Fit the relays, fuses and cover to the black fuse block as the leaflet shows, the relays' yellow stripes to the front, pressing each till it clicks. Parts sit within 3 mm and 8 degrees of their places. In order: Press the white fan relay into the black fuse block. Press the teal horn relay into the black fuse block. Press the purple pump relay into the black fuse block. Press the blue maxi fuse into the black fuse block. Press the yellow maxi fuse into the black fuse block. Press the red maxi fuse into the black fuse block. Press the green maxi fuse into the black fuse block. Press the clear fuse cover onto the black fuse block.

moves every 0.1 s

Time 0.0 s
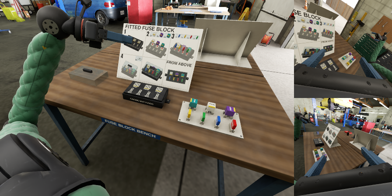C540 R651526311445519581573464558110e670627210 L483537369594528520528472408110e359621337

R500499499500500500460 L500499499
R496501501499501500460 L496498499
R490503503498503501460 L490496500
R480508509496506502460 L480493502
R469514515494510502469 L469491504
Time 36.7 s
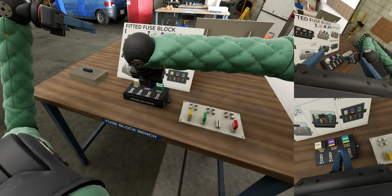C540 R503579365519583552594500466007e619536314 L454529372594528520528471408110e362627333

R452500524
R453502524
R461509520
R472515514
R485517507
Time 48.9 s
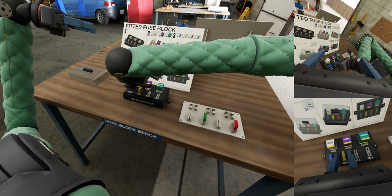C540 R492585372522578559594500466025e604531320 L455529372594528520528471408110e362627332

R515473491499500501500
R527481485
R536489480499500501500e533496483
R544495475498500501500
R547497473
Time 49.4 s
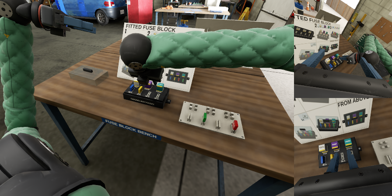C540 R507577365521579557594500466025e619528312 L455529372594528520528471408110e362627332

R549499472497500500500
R547499474497500500500
R549499473497501501500
R548499473e545506464
R548499473498500501500e543506461
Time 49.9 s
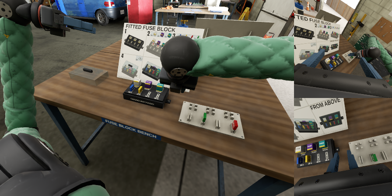C540 R532577352520582554594500466025e644530295 L454529372594528520528471408110e362627332

R549499472497500500500e543506458
R548500473497500500500e540508457
R548500473497500501500e540509452
R549500473e539510448
R548500473498501501500
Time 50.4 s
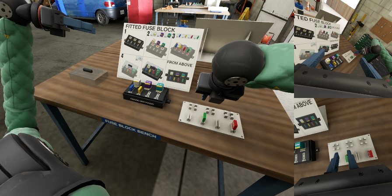C540 R557578339518584551594500466025e666533270 L454529372594528520528471408110e361628333

R547504473497501500500
R545511474497500500500
R536519480498500501500e523520456
R524525486e515519470
R513522492499500500500
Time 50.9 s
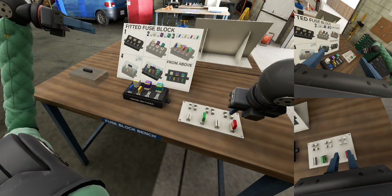C540 R577585329517586548594500465025e680542246 L454529373594528520528471408110e361628333

R504515496
R501507498
hold
hold
hold
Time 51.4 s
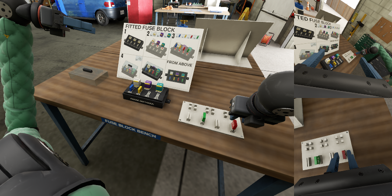C540 R578590328517586547594500466025e681544245 L454529373594528520528471408110e361628333

R501504500
R501509500
R501514500
R501515499
R500512498
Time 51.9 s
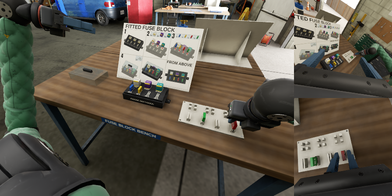C540 R579594328517586547594500466025e681548245 L454529373594528520528471408110e361628333

R500507499
R500503499
hold
hold
R500499499500500500474
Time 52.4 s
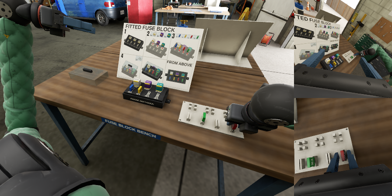C540 R579597328517586547594500466025e681550245 L454529373594528520528471408110e361628333

hold
hold
hold
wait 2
R500488498e500492500
R500477499e498484501
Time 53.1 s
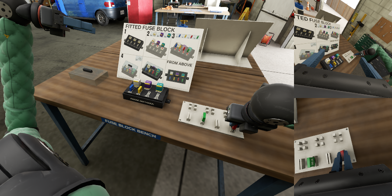C540 R579596328517586547594500466007e681549245 L454529373594528520528471408110e361628333

R497469500
R492468503
R481470510
R470475516
R460483522e473485552
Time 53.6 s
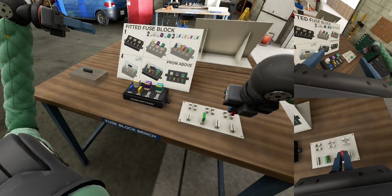C540 R571582332517587547594500466007e676539255 L454529373594528520528471408110e361628333

R453490525e467487558
R451496525e463492558
R452498525e462494554
R451498526
R450498526
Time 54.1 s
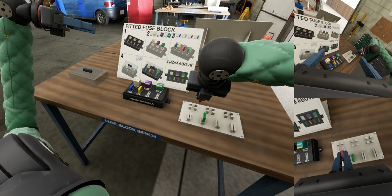C540 R546579345518587547594499466007e657533283 L454529372594528520528471408110e361627333

R451499525
R451499526
R451498526e453498541
R452498525e455497536
R450500526e450499536
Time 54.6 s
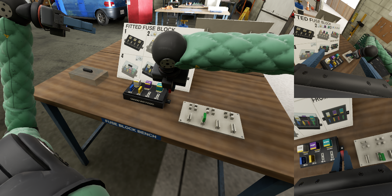C540 R521580359518587547594499466007e633531304 L454529372594528520528471408110e362627332

R453503525
R459509521
R470515515
R484516508
R494513502
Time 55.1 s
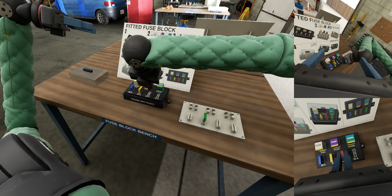C540 R503585368518587547594499466007e616534315 L455529372594528520528471408110e362627332

R500507499
hold
hold
hold
R499499499
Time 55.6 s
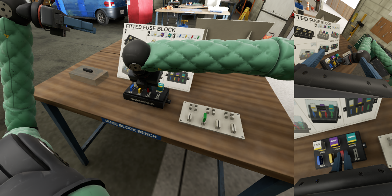C540 R502588369517586547594500466007e615535316 L454529372594528520528471408110e362627332

R499501499
R500504499
R500506498
R500508498
R500511498
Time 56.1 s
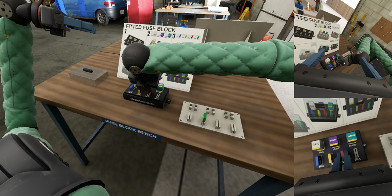C540 R502590369518586547594500465007e615536316 L454529372594528520528471408110e362627333

R499512499
R500511499
R500509499
R500507499
R499502499
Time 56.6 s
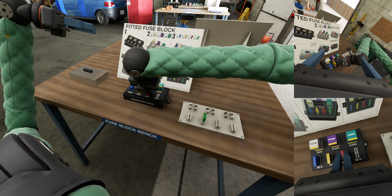C540 R502592369518586548594500465007e615538317 L454529372594528520528471408110e362628333

R499498499
R499497499
hold
hold
hold
